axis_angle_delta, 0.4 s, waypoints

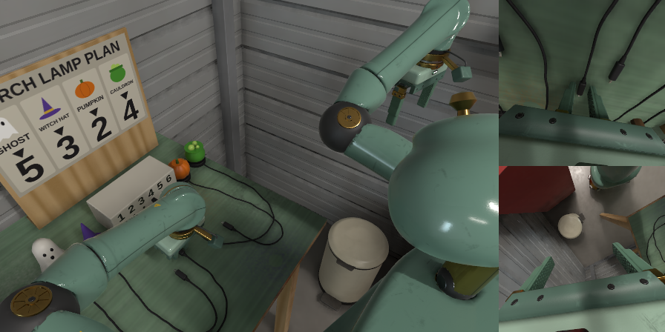R 405 -402 1112, 0 0 -100, 0 100 0, 110. L 550 166 868, 24 9 -97, -32 95 1, 24. Base. Camera 102 265 1551, 59 -41 -69, -58 -81 -2

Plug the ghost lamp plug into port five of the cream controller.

right position: 0.0 0.0 0.1; rotation: -0.70 -0.71 0.00 0.1
left position: 0.0 0.0 -0.2; rotation: -0.35 -0.75 -0.56 0.1; gripper: 0.0
base: 0.0 0.0 -0.1
